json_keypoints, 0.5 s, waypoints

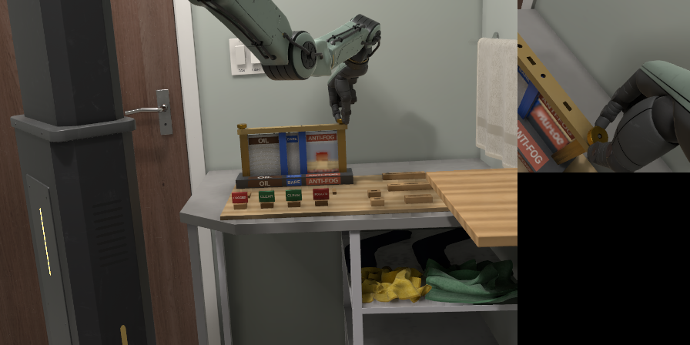R 735 341 197, 1 0 -100, 33 94 0, 9, tips 18 36 149, 24 74 150, 8 54 84, -13 50 75. Base. Camera -390 -937 444, 53 82 -23, 83 -56 -7
{"arm": {"points": [733.4, 341.9, 317.1, 729.7, 327.7, 197.1, 739.5, 355.1, 197.1], "thumb": [18.2, 35.6, 149.2], "index": [23.6, 74.0, 150.1], "middle": [8.1, 53.6, 84.2], "ring": [-13.5, 50.4, 75.0]}, "base": [0.0, 0.0, 0.000]}

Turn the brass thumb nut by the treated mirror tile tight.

{"arm": {"points": [732.4, 342.0, 317.2, 727.4, 324.2, 197.3, 739.6, 358.6, 197.2], "thumb": [16.7, 30.9, 148.6], "index": [23.8, 79.9, 150.1], "middle": [8.1, 53.6, 83.5], "ring": [-13.5, 50.4, 75.1]}}
